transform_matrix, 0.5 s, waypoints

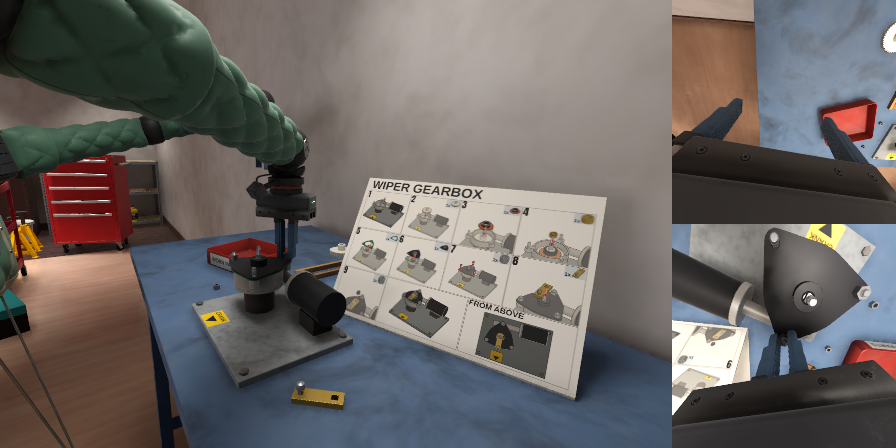R 716 -286 978, 0 0 -100, -74 67 0, 12. L 809 275 1124, 0 0 -100, 0 -100 0, 110. Camera 518 -903 1183, 44 87 -22, 90 -44 3
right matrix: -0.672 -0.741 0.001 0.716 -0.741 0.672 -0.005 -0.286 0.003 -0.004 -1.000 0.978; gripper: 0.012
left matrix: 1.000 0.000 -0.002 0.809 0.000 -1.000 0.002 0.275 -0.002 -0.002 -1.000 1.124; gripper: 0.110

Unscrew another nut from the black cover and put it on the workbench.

right matrix: 0.363 -0.932 -0.001 0.717 -0.932 -0.363 -0.003 -0.285 0.002 0.002 -1.000 0.978; gripper: 0.007
left matrix: 1.000 0.000 -0.001 0.809 0.000 -1.000 0.001 0.275 -0.001 -0.001 -1.000 1.124
